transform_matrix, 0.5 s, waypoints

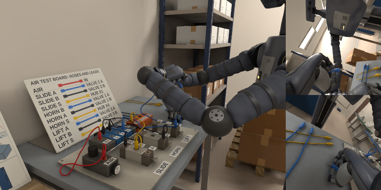R 477 -93 836, 0 0 -100, -77 64 0, 8, tips 17 31 107, 18 64 108, 6 44 74, -10 40 66, -21 39 60. L 464 -20 1056, -17 -79 -59, 76 27 -58, 0, tips 18 -35 106, 18 -56 109, 7 -45 63, -10 -42 56, -22 -41 51. Base. Camera 448 938 1251, 18 -95 -25, -98 -19 0
right matrix: -0.637 -0.771 -0.001 0.477 -0.771 0.637 -0.003 -0.093 0.002 -0.001 -1.000 0.836; gripper: 0.008; thumb: 0.017 0.031 0.107; index: 0.018 0.064 0.108; middle: 0.006 0.044 0.074; ring: -0.010 0.040 0.066; little: -0.021 0.039 0.060
left matrix: -0.623 0.764 -0.169 0.464 0.550 0.274 -0.789 -0.020 -0.556 -0.584 -0.591 1.056; gripper: 0.000; thumb: 0.018 -0.035 0.106; index: 0.018 -0.056 0.109; middle: 0.007 -0.045 0.063; ring: -0.010 -0.042 0.056; little: -0.022 -0.041 0.051
base: 0.000 0.000 0.000

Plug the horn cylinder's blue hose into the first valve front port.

right matrix: -0.638 -0.770 0.000 0.477 -0.770 0.638 -0.001 -0.093 0.001 -0.001 -1.000 0.836; gripper: 0.000; thumb: 0.017 0.035 0.107; index: 0.018 0.055 0.108; ring: -0.010 0.040 0.065
left thumb: 0.020 -0.055 0.093; index: 0.024 -0.036 0.093; ring: -0.010 -0.042 0.057; little: -0.021 -0.041 0.052
